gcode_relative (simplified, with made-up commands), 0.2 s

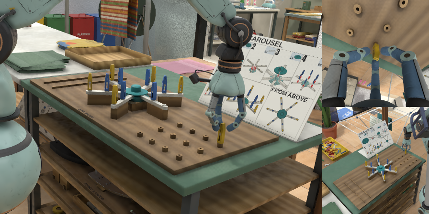R 495 -251 920, 1 -1 -100, 100 -1 1, 26, tips 0 -21 146, 19 11 146, -18 10 146. Base. Camera -295 -907 1302, 62 71 -32, 77 -63 8

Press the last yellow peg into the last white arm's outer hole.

G91 G1 X0.4 Y0.0 Z-10.5 A0.0 B0.0 C0.0 S19.5
M100 (thumb) 0.0 3.1 1.8
M100 (index) -1.0 -0.8 1.8
M100 (middle) -0.5 -0.3 1.9
